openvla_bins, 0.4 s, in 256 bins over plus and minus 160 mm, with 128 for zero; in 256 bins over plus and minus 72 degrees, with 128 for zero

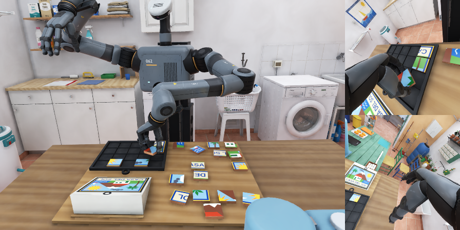R -378 -231 807, 3 94 34, -30 33 -90, 96, tips 17 -13 122, 29 106 123, 6 107 125, -18 107 121. L -81 132 905, 9 96 28, 78 11 -62, 46, tips 16 -15 123, 26 -77 124, 6 -77 125, -13 -42 57. Base. Camera 497, -3 -94 -34

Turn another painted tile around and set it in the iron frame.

128 128 128 128 128 128 255 128 128 128 128 128 128 128 128 128 128 128 128 107 127 141 127 189 148 82 128 128 128 128 128 128 128 128 128 128 128 128 128 128 128
